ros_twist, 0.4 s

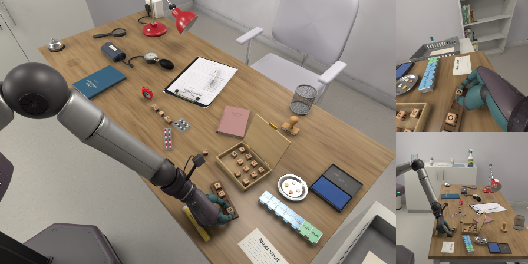R 727 147 25, 65 29 -70, 41 -91 1, 5, tips 16 32 124, 16 60 125, 7 44 65, -10 41 58, -21 39 53. Camera 671 -162 747, -6 64 -76, 100 8 -2

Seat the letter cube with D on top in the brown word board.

twist: {linear: {x: 0.000, y: 0.000, z: 0.000}, angular: {x: 0.00, y: 0.00, z: 0.00}}
gripper: {position: 0.003}
thumb: {thumb_x: -0.001, thumb_y: -0.035, thumb_z: 0.010}
index: {index_x: -0.005, index_y: 0.031, index_z: 0.011}
middle: {middle_x: 0.000, middle_y: 0.000, middle_z: 0.000}
ring: {ring_x: 0.000, ring_y: 0.000, ring_z: 0.000}
little: {little_x: 0.000, little_y: 0.000, little_z: 0.000}
